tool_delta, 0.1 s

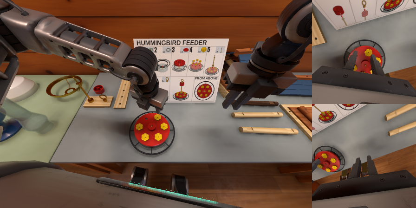R 228 249 195, 0 100 -1, 98 0 -17, 19. L -12 330 241, 10 98 19, 88 0 -47, 39. Base. Head 10 52. Camera 446, 0 78 62, 100 0 0

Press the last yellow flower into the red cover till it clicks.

R500500500 L507447502502503492504 E500499
